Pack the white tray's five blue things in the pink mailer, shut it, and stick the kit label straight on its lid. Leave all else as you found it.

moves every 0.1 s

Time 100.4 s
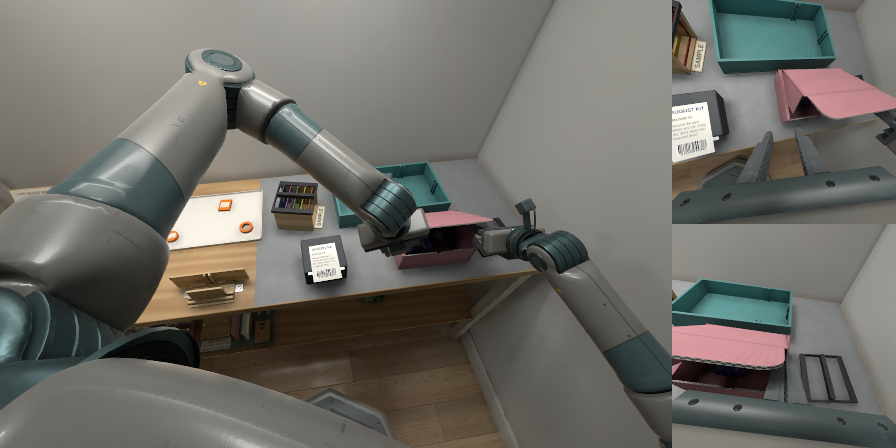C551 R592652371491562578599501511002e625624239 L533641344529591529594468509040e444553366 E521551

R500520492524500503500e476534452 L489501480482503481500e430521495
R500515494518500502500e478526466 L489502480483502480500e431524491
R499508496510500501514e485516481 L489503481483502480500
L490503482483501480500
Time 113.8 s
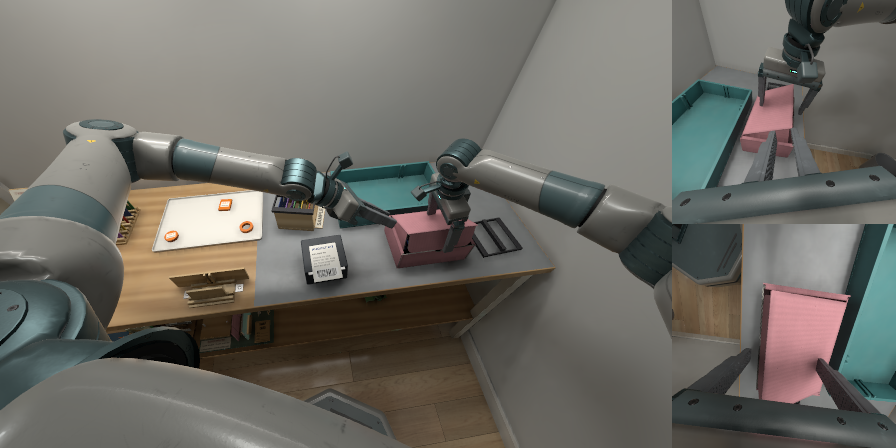C551 R570656370515599506487496599119e612575300 L530634363579561508530473409027e394574352 E521551

R503508487498500500500 L499499513511507524500e535459524
R503511490499500500500 L502501514509508524500e541458524
R502513492499500500500 L505503516508509524500e548461523
R502513494500500500500 L507505517508509524500e552463521
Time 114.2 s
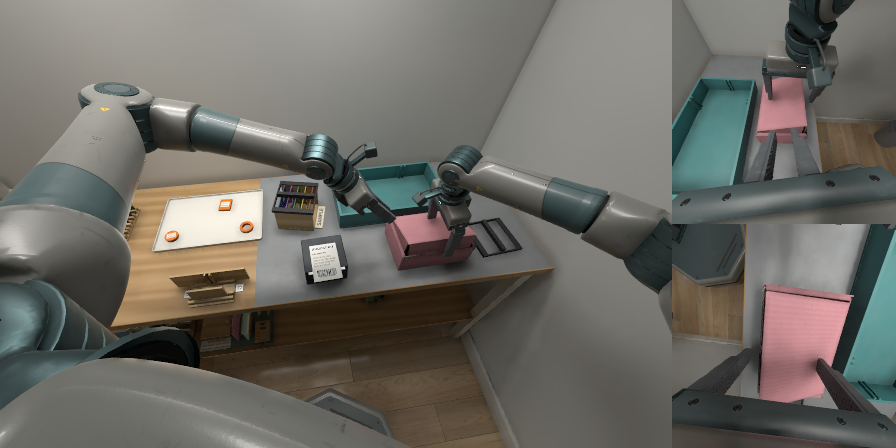C551 R570658368515599507487495599119e614577298 L531635368562578509526490404027e405562360 E521551

R502510495500500500500 L509506518507510524500
R501499498497500499500 L512508518506511524500
R501488500494500499465 L513508518504511523500
R501481503493500499500 L510506513503508517500
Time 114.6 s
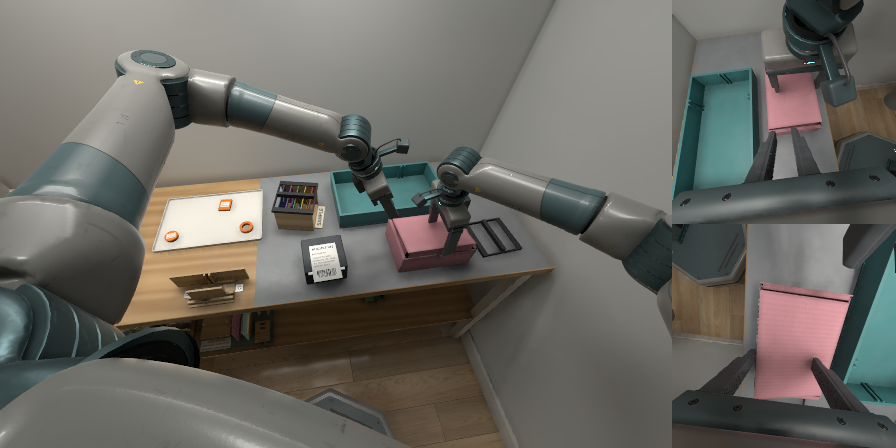C551 R570658367515599505487497599090e613577298 L534638374542591508516501401027e422552365 E521551

R500480505496500499460
R499489506498500499472
R498500506 L500499500
R498510505
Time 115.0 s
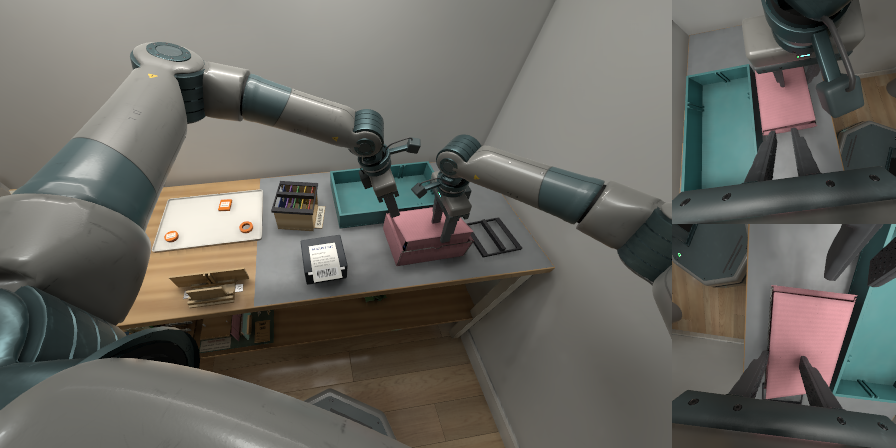C551 R570655370516599502487500599057e611574301 L535638375537593508513503401027e429550366 E521551

R499515502
R500517499
R500516498
R500512498
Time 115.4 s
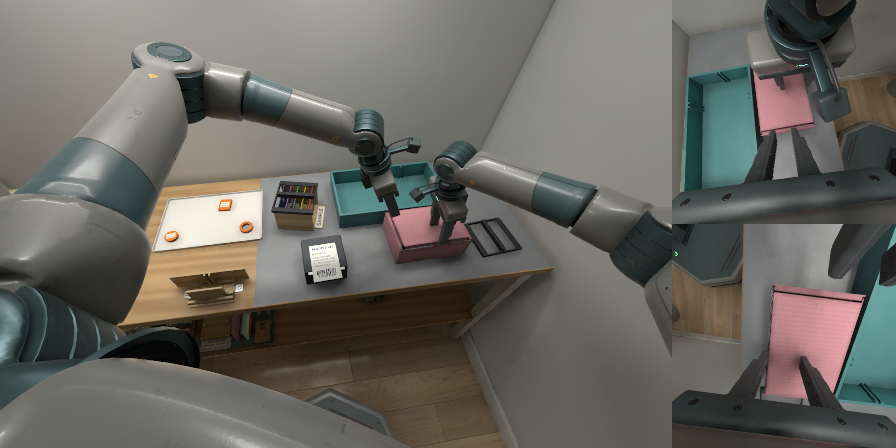C551 R570659370516599503487499599057e610576301 L535638376537593508513503401027e429550366 E521551

R500505499
R500492499
R500478499499501501500
R499470497497506504500
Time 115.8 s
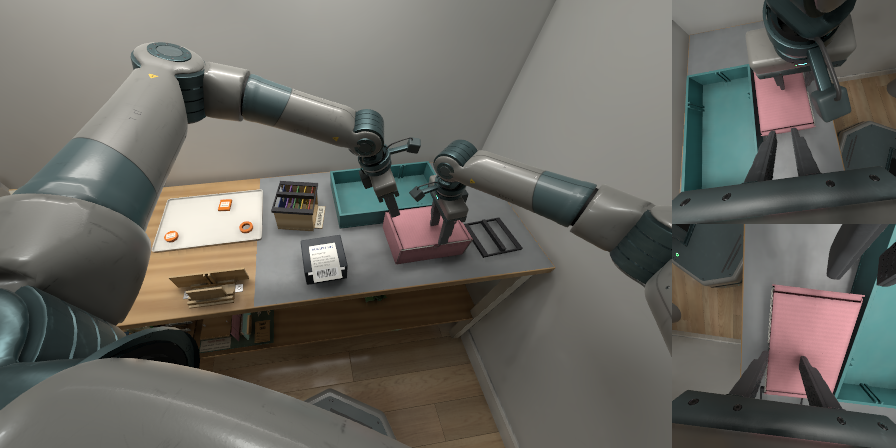C551 R570657370515599502488500599056e609576301 L535638375537593508513503401027e429550365 E521551

R498470495495513507490
R497475493493518510500
R497479493493521512500
R498481492492522512500
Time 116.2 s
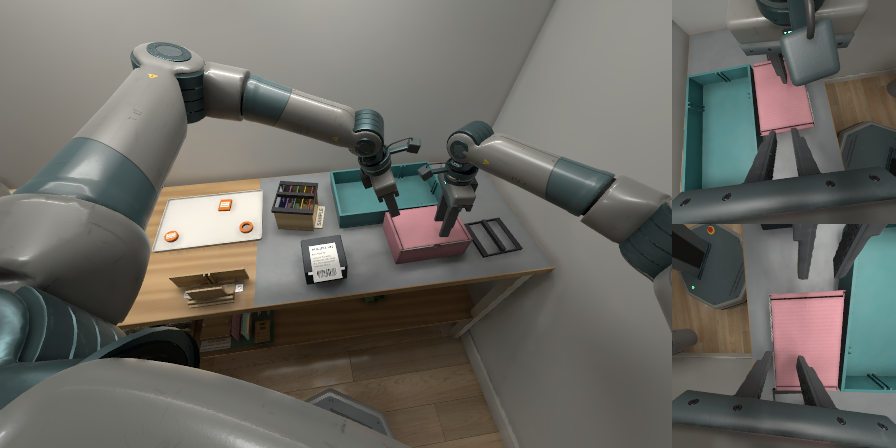C551 R569649368504600493505506600046e611573301 L535638375537593508513503401027e429550365 E521551

R498483491492522512500
R497483491492522512500
R496484491493522513500
R496485490493522513500
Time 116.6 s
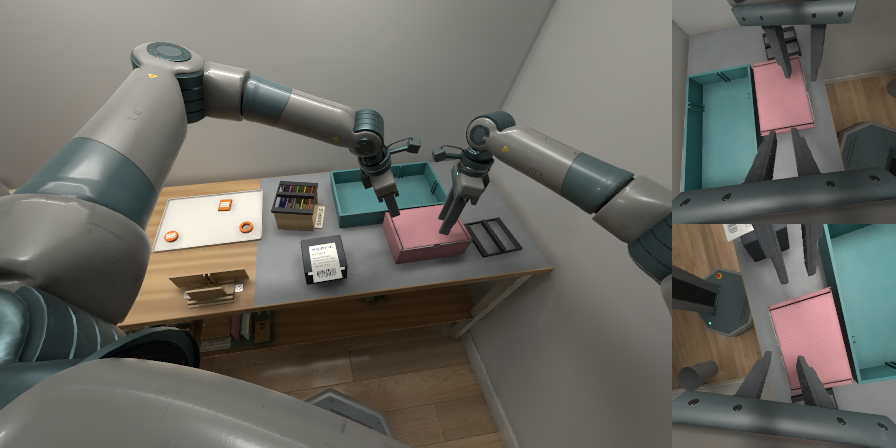C551 R568644366489598486527517595046e613573299 L535638375537593508513503401027e429550365 E521551

R497486490492522513500
R497486490492522512500
R497486490492521512500
R497485490492521512500
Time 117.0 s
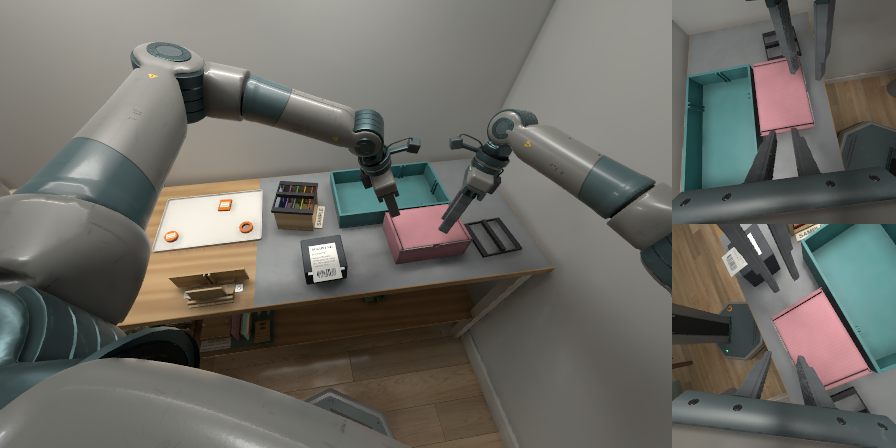C551 R567640363472594483546529584046e617575296 L535638375537593508513503401027e429550365 E521551

R497486489492522512500
R497486489492522513500
R498486489493522513500
R498485489493522513500
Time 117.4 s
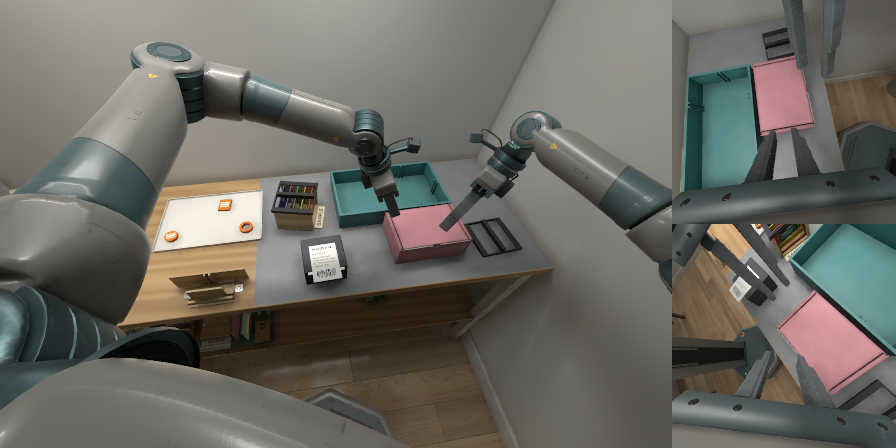C551 R566636360455588484559542569046e622578290 L535638375537593508513503401027e429550365 E521551

R499484488492522512500
R498482487492522512500
R499481487492520512500
R499486490495515509500
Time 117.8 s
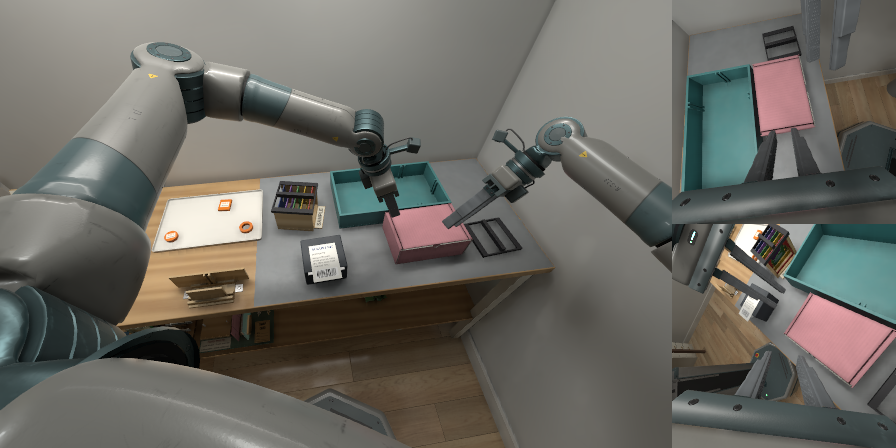C551 R566631357442580489567555550046e628580283 L535638375537593508513503401027e429550365 E521551

hold
hold
hold
hold
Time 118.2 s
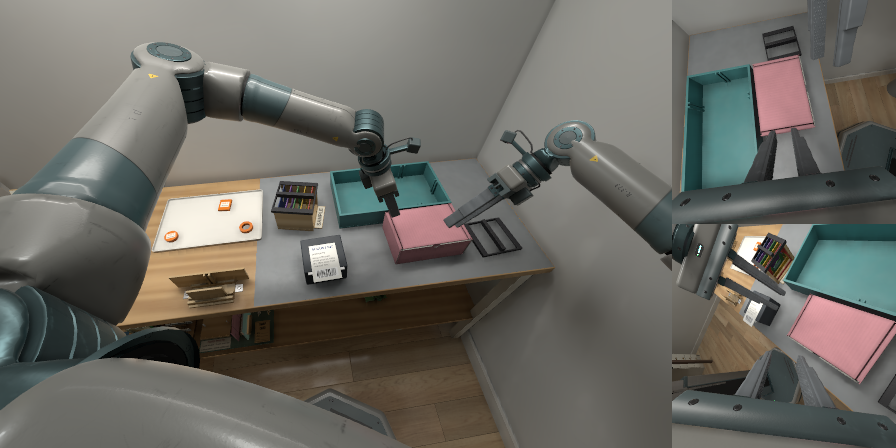C551 R566630356438578491567558546046e630581280 L535638376537593508513503401027e429550366 E521551

hold
R486503491498504503500
R471507485496509505500
R457512478495515509500
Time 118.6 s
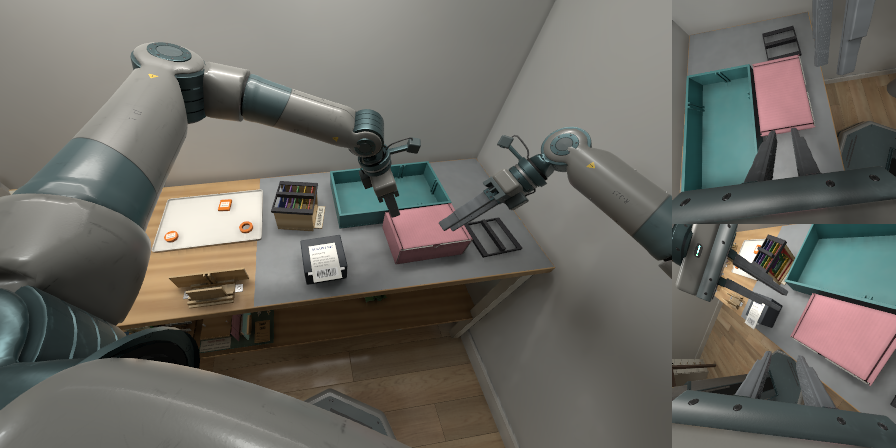C551 R561631354436576492568561541046e631583278 L535638375537593508513503401027e429550365 E521551

R450513477494519510500
R449513476493521512500
R451512477492521513500
R454511479492522513500
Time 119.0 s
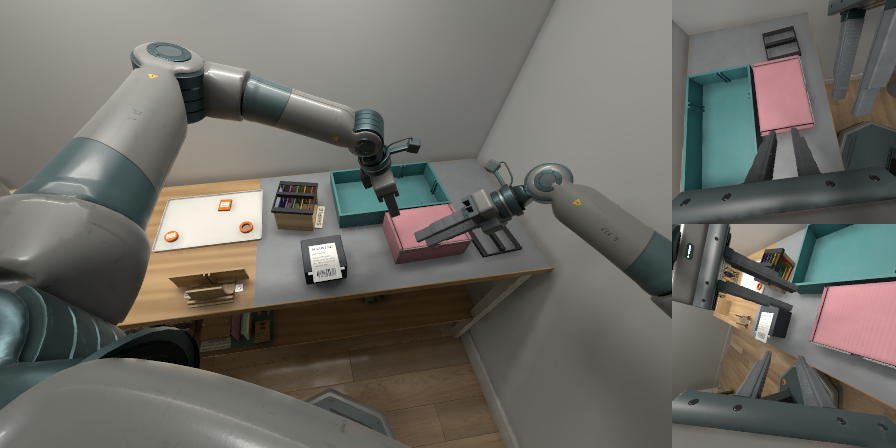C551 R546636347426568502567572521046e633592270 L535638376537593508513503401027e429550366 E521551

R456511480492522513500
R458510481493522513500
R459510482493522513500
R460510482493522513500
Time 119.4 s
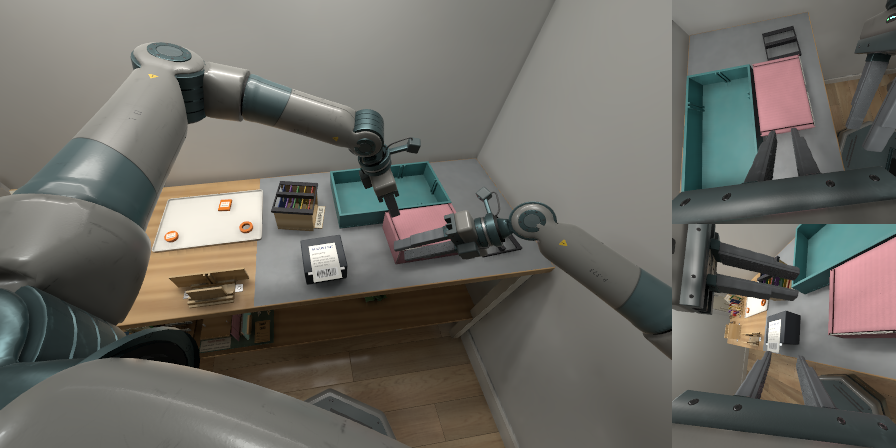C551 R533640342420558516559581500046e633601261 L535638376537593508513503401027e429550366 E521551

R460510483493522513500
R460511482493521513500
R460511482492521512500
R460511482492521512500
